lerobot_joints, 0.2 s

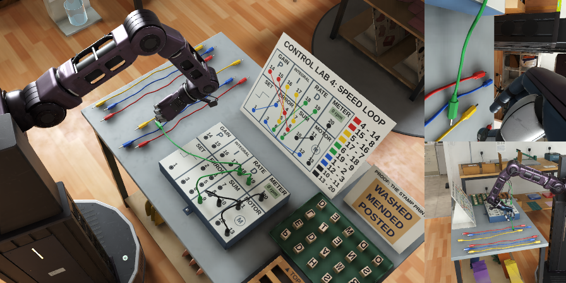R joints -5 120 -91 91 12 80 -61, 99 -463 77, 59 34 -73, -55 83 -6, 13, tips 12 22 104, 13 57 105, 5 37 62, -8 34 55, -18 33 50. Torso joints 581. Base. Camera -690 -292 1170, 49 -21 -85, -39 -92 1
{"j1.pos": -5.2, "j2.pos": 119.5, "j3.pos": -91.2, "j4.pos": 91.1, "j5.pos": 11.6, "j6.pos": 80.4, "j7.pos": -60.7, "grip.pos": 16, "thumb_x.pos": 12.4, "thumb_y.pos": 21.7, "thumb_z.pos": 104.2, "index_x.pos": 12.5, "index_y.pos": 57.1, "index_z.pos": 105.3, "middle_x.pos": 5.1, "middle_y.pos": 36.7, "middle_z.pos": 61.9, "ring_x.pos": -8.4, "ring_y.pos": 33.8, "ring_z.pos": 55.2, "little_x.pos": -18.1, "little_y.pos": 32.5, "little_z.pos": 49.6, "t1.pos": 581.2, "forward.pos": 0.0, "left.pos": 0.0, "turn_left.pos": 0.0}

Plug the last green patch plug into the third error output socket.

{"j1.pos": 11.1, "j2.pos": 117.7, "j3.pos": -96.1, "j4.pos": 89.3, "j5.pos": 2.4, "j6.pos": 80.4, "j7.pos": -51.1, "grip.pos": 16, "thumb_x.pos": 12.1, "thumb_y.pos": 22.0, "thumb_z.pos": 104.5, "index_x.pos": 12.3, "index_y.pos": 56.8, "index_z.pos": 105.3, "middle_x.pos": 4.8, "middle_y.pos": 37.1, "middle_z.pos": 61.9, "ring_x.pos": -8.4, "ring_y.pos": 33.6, "ring_z.pos": 55.4, "little_x.pos": -18.2, "little_y.pos": 32.5, "little_z.pos": 49.6, "t1.pos": 581.5, "forward.pos": 0.0, "left.pos": 0.0, "turn_left.pos": 0.0}
